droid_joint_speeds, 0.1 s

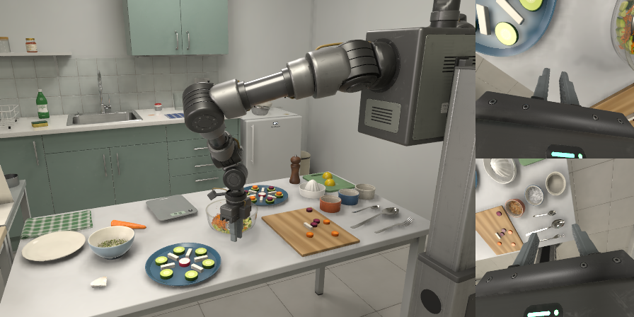R joints 111 35 -117 110 -71 11 -14, 500 -259 372, 0 0 -100, -3 -100 0, 60. L joints 61 66 -111 103 -45 -21 -27, 335 460 76, 0 0 -100, 53 -85 0, 19. Torso joints 896. Base. Camera -655 866 665, 88 -37 -29, -39 -92 -1

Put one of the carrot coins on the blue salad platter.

[0.00, 0.00, 0.00, 0.01, 0.00, 0.00, 0.01, 0.45, 0.00, -0.44, 0.13, 0.29, -0.37, -0.35, 0.81, 0.78, 0.000, 0.000, 0.000, 0.00]
